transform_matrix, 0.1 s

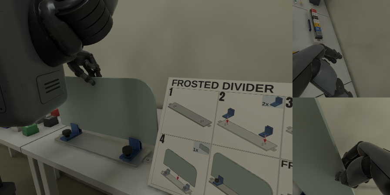R 317 -139 246, -13 -56 -82, 93 -35 10, 1, tips 17 38 123, 24 57 124, 6 55 124, -14 43 56. L 539 125 373, 54 -75 -38, -63 -66 40, 96, tips 17 13 122, 29 -106 123, 6 -107 125, -18 -107 121. Base. Camera -323 -357 363, 96 5 -28, 4 -100 -5
right matrix: 0.340 0.932 -0.127 0.317 0.749 -0.350 -0.563 -0.139 -0.569 0.096 -0.817 0.246; gripper: 0.001; thumb: 0.017 0.038 0.123; index: 0.024 0.057 0.124; middle: 0.006 0.055 0.124; ring: -0.014 0.043 0.056
left matrix: 0.552 -0.633 0.543 0.539 -0.021 -0.661 -0.750 0.125 0.833 0.402 -0.379 0.373; gripper: 0.096; thumb: 0.017 0.013 0.122; index: 0.029 -0.106 0.123; middle: 0.006 -0.107 0.125; ring: -0.018 -0.107 0.121
base: 0.000 0.000 0.000

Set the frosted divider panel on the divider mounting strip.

right matrix: 0.342 0.931 -0.124 0.318 0.753 -0.351 -0.557 -0.139 -0.562 0.097 -0.821 0.243; gripper: 0.000; thumb: 0.022 0.073 0.105; index: 0.022 0.037 0.115; middle: 0.006 0.035 0.112; ring: -0.013 0.043 0.056
left matrix: 0.552 -0.633 0.543 0.538 -0.021 -0.661 -0.750 0.126 0.834 0.402 -0.378 0.373
